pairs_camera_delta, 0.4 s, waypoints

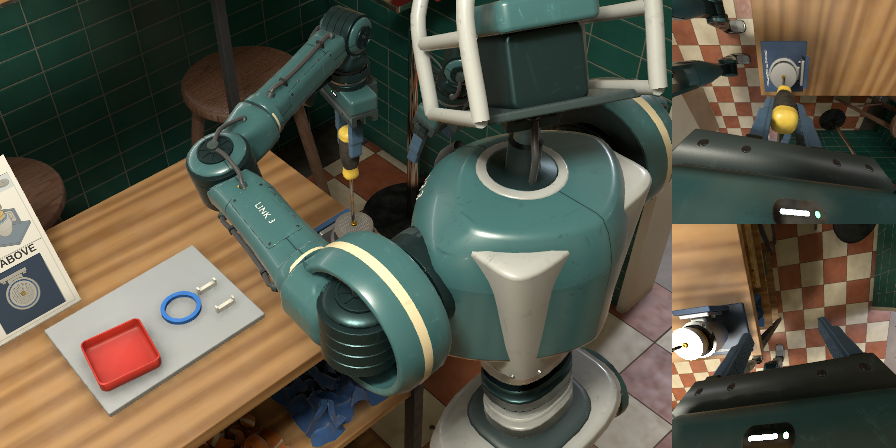R 177 -151 1566, -16 57 81, 70 -52 50, 90. L 22 -132 1385, 4 73 68, -45 -59 66, 29. Base. Camera 1172, -5 -72 -69

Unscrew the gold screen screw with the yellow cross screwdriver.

R: position x=+0 y=+0 z=+0 | L: position x=+0 y=+0 z=+0 rotation rx=+2.6 ry=+37.0 rz=+34.7 grip=-29 | base forward=+0 left=+0 turn_left=+0.0
